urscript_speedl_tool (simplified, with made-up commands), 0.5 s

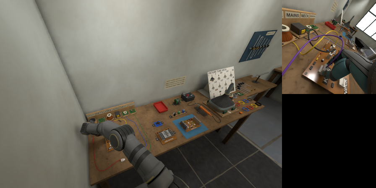R -238 743 499, -8 97 21, 95 1 30, 8, tips 11 25 104, 13 53 105, 6 37 52. Base. Camera 1543, 0 59 81, 100 0 0

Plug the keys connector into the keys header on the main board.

speedl(in_tool([-0.001, 0.001, 0.004, 0.00, 0.00, 0.00]), a=5)
rq_move(219)
set_thumb([-0.012, -0.081, 0.040])
set_index([-0.014, 0.076, 0.044])
set_middle([0.000, 0.000, 0.000])
set_base([0.000, 0.000, 0.000])
